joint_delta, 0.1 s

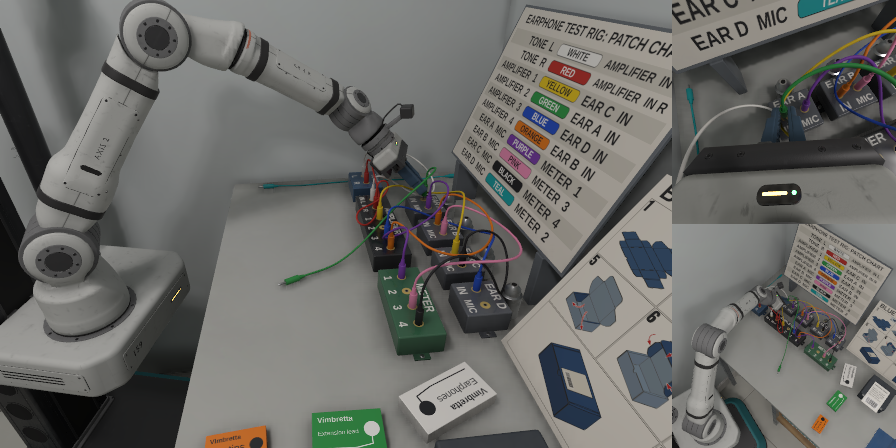R joints -33 30 92 -54 31 76, 693 294 870, 70 -5 -71, -6 -100 1, 10. Torso joints 293. Camera 640 -533 1281, -14 84 -53, 99 15 -1

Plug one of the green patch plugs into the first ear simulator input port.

R500502499503500497490
